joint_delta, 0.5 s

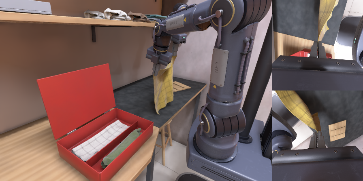R joints 4 12 48 86 -36 103 -14, 378 -149 339, 11 -19 -98, 81 -55 19, 2. L joints -49 6 -17 103 -13 63 -54, 389 60 265, 24 -22 -95, -97 -4 -24, 2. Torso joints 442. Base. Camera 56 736 471, 51 -77 -38, -83 -56 2

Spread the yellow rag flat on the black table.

R580401494586524374247498 L415546520434380616604498 B500500500
